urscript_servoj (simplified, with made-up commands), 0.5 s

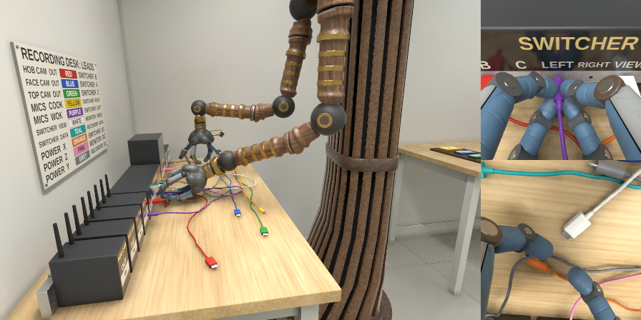R joints -27 7 31 90 -4 -96 -68, 583 -251 55, 0 0 -100, 45 89 0, 30, tips 0 -25 163, 146 0 157, 0 25 163, -146 0 158. L joints -25 -7 1 77 -76 -34 -135, 667 140 40, 90 18 -40, 41 -64 65, 5, tips 0 13 178, 16 -2 176, 0 -12 178, -10 0 178. Torso joints 600. Base. Camera 303 1178 436, 6 -97 -25, -100 -5 -3
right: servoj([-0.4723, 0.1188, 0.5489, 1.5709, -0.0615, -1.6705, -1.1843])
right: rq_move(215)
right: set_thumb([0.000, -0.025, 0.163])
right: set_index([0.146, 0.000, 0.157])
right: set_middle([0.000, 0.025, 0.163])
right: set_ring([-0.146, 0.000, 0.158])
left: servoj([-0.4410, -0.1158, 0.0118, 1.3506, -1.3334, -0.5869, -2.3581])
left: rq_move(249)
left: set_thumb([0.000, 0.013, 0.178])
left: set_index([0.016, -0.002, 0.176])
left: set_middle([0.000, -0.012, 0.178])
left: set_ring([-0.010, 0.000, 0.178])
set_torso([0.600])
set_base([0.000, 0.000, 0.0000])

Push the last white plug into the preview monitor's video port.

right: servoj([-0.4734, 0.1160, 0.5485, 1.5754, -0.0599, -1.6716, -1.1830])
right: set_index([0.145, -0.001, 0.158])
left: servoj([-0.4387, -0.1213, 0.0138, 1.3624, -1.3217, -0.5861, -2.3704])
left: rq_move(255)
left: set_thumb([0.000, -0.005, 0.167])
left: set_index([-0.005, 0.001, 0.163])
left: set_middle([0.001, 0.015, 0.160])
left: set_ring([0.015, 0.001, 0.160])
set_base([0.001, 0.000, -0.0003])
